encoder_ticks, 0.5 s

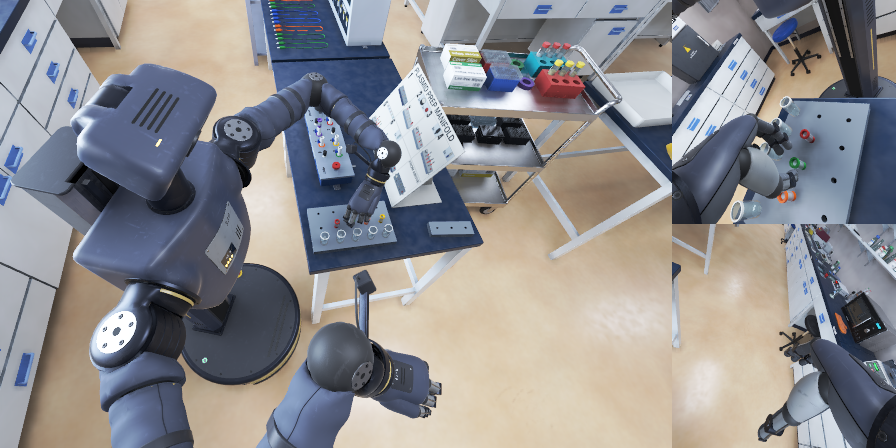R joints 105 53 -70 118 79 -98 62, 484 -200 1110, 0 0 -100, 100 0 0, 96, tips 15 -12 123, 21 106 124, 4 106 125, -13 107 122, -28 104 102. L joints 73 70 -78 112 119 -77 -75, 391 248 874, 0 0 -100, 36 93 0, 29, tips 15 -25 124, 24 -69 126, 6 -69 125, -10 -40 66, -21 -40 59. Torso joints 616. Base. Camera 349 -263 1663, -1 51 -86, 98 17 9
3242,2654,1250,3394,2951,935,2755,96,15,-12,123,21,106,124,4,106,125,-13,107,122,-28,104,102,2875,2845,1163,3320,3397,1174,1198,29,15,-25,124,24,-69,126,6,-69,125,-10,-40,66,-21,-40,59,616,0,0,2048

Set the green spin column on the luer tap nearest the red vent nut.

3242,2654,1250,3394,2951,935,2755,96,15,-12,123,21,106,124,4,106,125,-13,107,122,-28,104,102,2852,2845,1156,3315,3384,1193,1181,19,15,-29,124,24,-63,125,6,-65,125,-10,-40,65,-21,-40,59,615,0,0,2048
